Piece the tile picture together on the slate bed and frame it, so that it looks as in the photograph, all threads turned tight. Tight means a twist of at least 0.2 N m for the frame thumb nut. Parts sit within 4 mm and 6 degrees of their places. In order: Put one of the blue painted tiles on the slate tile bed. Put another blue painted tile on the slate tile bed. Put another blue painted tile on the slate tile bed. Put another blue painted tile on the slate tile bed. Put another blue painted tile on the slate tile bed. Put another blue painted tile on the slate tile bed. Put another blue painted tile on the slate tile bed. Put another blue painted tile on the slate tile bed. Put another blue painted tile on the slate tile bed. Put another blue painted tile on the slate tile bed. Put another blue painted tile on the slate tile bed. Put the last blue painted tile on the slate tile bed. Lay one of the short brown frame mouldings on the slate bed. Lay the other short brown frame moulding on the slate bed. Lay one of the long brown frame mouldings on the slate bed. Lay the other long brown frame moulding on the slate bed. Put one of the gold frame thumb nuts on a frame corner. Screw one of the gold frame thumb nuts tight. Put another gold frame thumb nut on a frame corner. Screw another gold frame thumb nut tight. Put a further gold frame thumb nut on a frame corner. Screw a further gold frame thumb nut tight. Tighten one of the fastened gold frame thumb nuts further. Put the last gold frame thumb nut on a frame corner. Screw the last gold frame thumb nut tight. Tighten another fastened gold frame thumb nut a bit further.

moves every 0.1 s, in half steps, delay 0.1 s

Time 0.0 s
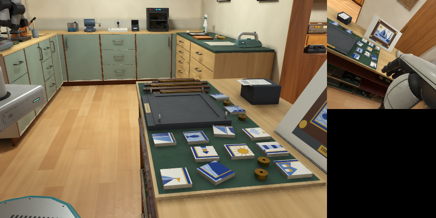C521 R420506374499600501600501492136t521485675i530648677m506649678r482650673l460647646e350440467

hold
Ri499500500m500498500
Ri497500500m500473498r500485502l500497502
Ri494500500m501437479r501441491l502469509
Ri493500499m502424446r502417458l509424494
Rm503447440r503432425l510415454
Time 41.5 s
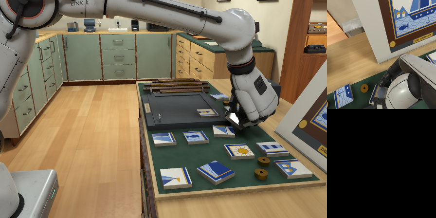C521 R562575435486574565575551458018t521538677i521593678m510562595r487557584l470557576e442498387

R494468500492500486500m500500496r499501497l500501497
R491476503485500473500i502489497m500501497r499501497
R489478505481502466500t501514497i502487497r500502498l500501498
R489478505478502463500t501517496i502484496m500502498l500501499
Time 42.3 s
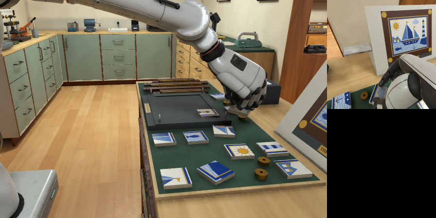C521 R561566435520587546587506451018t521539677i521593678m510564589r485561579l469559572e421489388

R494492500493502487500i504477493
R497496500t502520494i503481494
R499500499500500500500t501512497i502488497r500501499
Rt501509498i501490498
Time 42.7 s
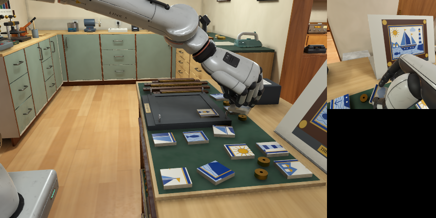C521 R561566436525587543587500451019t521539677i522593678m510564589r485561579l469559572e419488388

hold
hold
Ri501491497
R499496499
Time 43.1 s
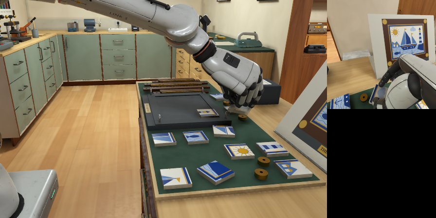C521 R561566436525587543587500451019t521539677i521593678m510564589r486561579l469559572e419488388

hold
Rt501510498i502490498
R497498497t501512497i502488497
hold
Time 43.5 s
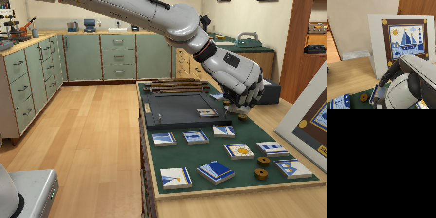C521 R561566436524587543587500451019t521539677i522593678m510564589r486561579l469559572e419488388

hold
R490492510500510500500
R478488521500518500500
R470484532500526500500t501513497i501487497
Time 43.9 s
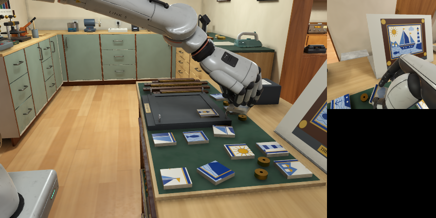C521 R560565437526587542584500447019t521539677i522593678m510564589r486561579l469559572e418488388

R467486537500532500500t501516496i502484496
R461488546500538500500t501519495i502482495
R458492549501540501500t502521494i503480494
R456494553500542500500t502522494i503478493
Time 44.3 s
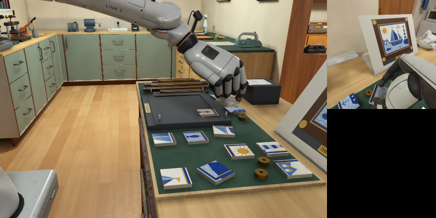C521 R553562445537586534568500427019t521539677i521593678m510564589r486561579l469559572e416488391

R458498551499542501500t502524493i504476493
R458502551500542503500i504477493
R459506550500542503500
R459510550500540503500t502523494i503478493
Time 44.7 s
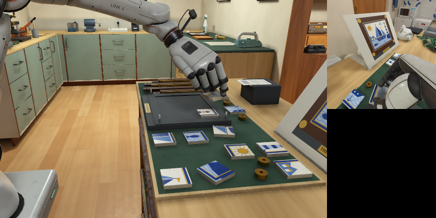C521 R544562456547586519538500408018t521539677i522593678m510564589r486561579l469559572e422492404

R461514549501538501500
R467514540501534501500
R475512529500526500500
R487508515t502521494i502479494
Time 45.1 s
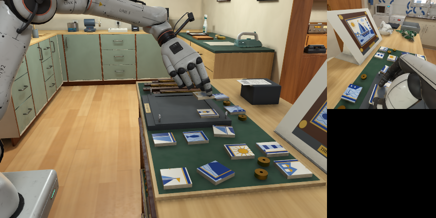C521 R537565465550586507514500401018t521539677i522593678m510564589r486561579l469559572e428499415

R494502506501504501500
Rt502520494i503480494
Rt502520495i503480494
R499500496500498500500t502519495i503481494
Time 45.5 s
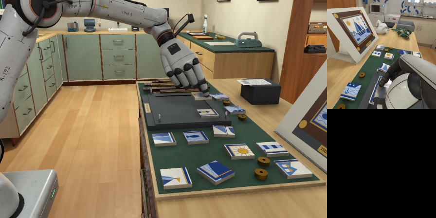C521 R537565465550587507512500401018t521539677i522593678m510564589r486561579l469559572e428500416

R502512493
R503524492
R502528493
R500526497t502521494i503480494
